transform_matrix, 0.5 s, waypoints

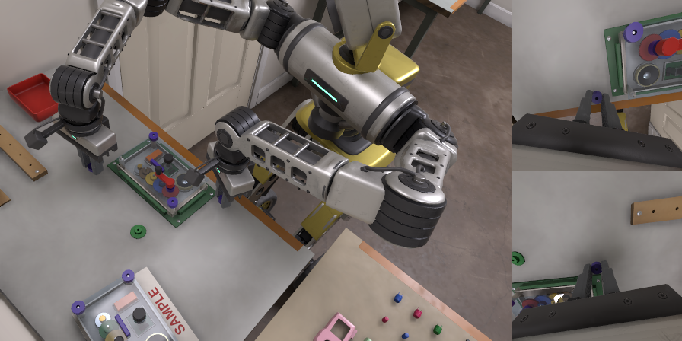R 543 -200 42, 0 0 -100, 26 -96 0, 18. L 371 15 43, 0 0 -100, -26 -97 0, 17. Base. Camera 719 316 737, -51 -36 -78, -74 65 18
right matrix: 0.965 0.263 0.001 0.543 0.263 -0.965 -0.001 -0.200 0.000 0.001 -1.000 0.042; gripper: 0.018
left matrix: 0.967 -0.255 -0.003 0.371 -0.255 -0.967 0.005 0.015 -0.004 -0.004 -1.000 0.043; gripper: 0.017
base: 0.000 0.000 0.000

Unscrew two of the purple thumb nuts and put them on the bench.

right matrix: 0.997 -0.072 0.000 0.544 -0.072 -0.997 0.000 -0.201 0.000 0.000 -1.000 0.014; gripper: 0.000
left matrix: 0.824 -0.567 0.002 0.370 -0.567 -0.824 -0.003 0.016 0.003 0.001 -1.000 0.014; gripper: 0.000
